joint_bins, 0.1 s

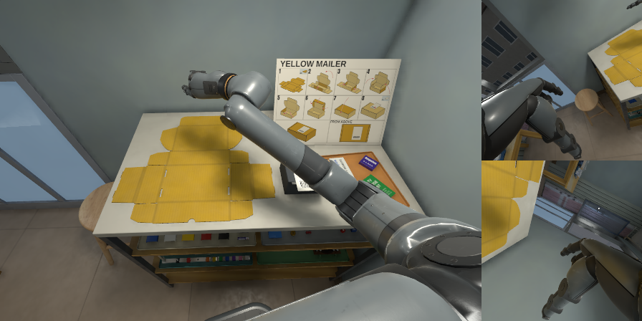R joints 31 30 -28 105 25 -37 -63, 720 -86 256, 97 -8 -24, 9 100 0, 71, tips 17 -13 122, 29 105 124, 6 43 75, -13 40 67. L joints -20 66 59 128 84 -98 13, 376 493 344, 0 0 -100, -100 0 0, 71, tips 17 13 122, 29 -105 123, 6 -44 75, -13 -41 67. Torso joints 691. Base. Head -17 50. Camera 124 -22 592, 61 -19 -77, -29 -96 0

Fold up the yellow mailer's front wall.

127 126 138 124 146 107 137 188 128 128 128 128 128 128 128 128 128 128 128 128 128 127 128 128 128 128 128 188 128 128 128 128 128 128 128 128 128 128 128 128 129 128 128 128 128 128
